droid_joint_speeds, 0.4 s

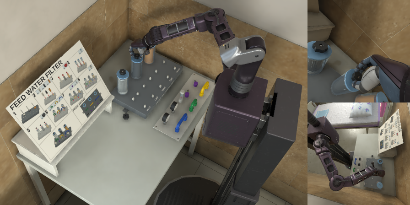R joints 74 68 -100 89 50 -38 56, 529 -384 173, 0 0 -100, 98 -21 0, 22, tips 10 22 104, 21 54 105, 6 59 105, -9 36 47, -18 35 43. Torso joints 782. Base. Camera 128 798 1475, 14 -58 -80, -94 -32 7

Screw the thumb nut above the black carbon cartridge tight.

[0.00, 0.00, 0.00, 0.00, 0.00, 0.00, 0.00, 0.56, -0.022, -0.075, 0.018, 0.004, 0.051, 0.009, 0.004, 0.056, 0.011, 0.000, 0.000, 0.003, 0.000, 0.000, 0.003, 0.000, 0.000, 0.000, -0.002]
